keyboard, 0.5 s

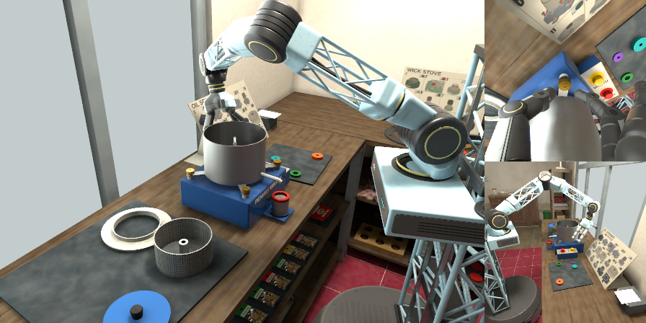R -57 583 1298, 16 96 -22, 95 -9 30, 33, tips 0 -29 176, 30 122 159, 0 27 178, -30 121 160. Base. Camera 755, 1 46 89, 100 -1 0

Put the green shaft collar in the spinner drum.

> z118 thumb 0 -60 1 index 0 -33 20 middle 0 63 0 ring 0 -33 20
